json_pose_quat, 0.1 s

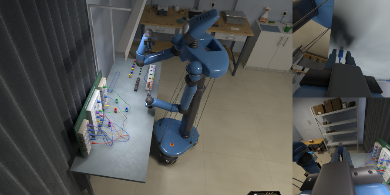R 390 -31 713, 16 98 -9, 99 -16 0, 15. L 350 8 45, -20 -43 -88, 97 -22 -12, 32. Base. Camera 766 1453 1686, -17 -68 -71, -98 20 5
{"right": {"position": [0.390, -0.031, 0.713], "rotation": [0.438, -0.561, -0.478, -0.515], "gripper": 0.015}, "left": {"position": [0.350, 0.008, 0.045], "rotation": [0.104, 0.748, 0.617, -0.222], "gripper": 0.032}, "base": [0.000, 0.000, 0.000]}

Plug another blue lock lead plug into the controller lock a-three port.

{"right": {"position": [0.390, -0.030, 0.713], "gripper": 0.000}, "left": {"position": [0.347, -0.004, 0.041], "rotation": [0.106, 0.748, 0.617, -0.222]}}
